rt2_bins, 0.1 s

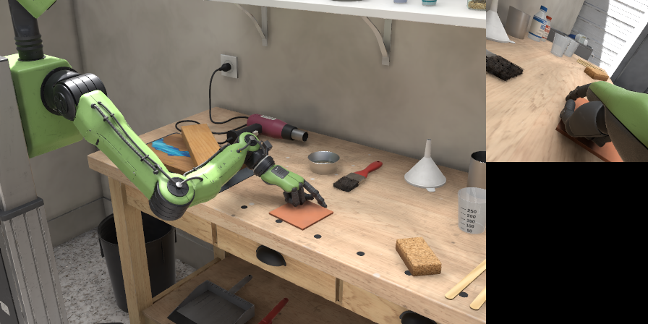R 444 -567 -13, 18 -25 -95, 2 -97 26, 0, tips 33 78 94, 31 114 120, 5 40 64, -10 37 59. Camera -652 -1380 739, 67 62 -41, 67 -74 -4

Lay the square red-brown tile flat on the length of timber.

0 120 132 128 126 128 127 255 128 128 128 128 128 128 128 128 128 128 128 128
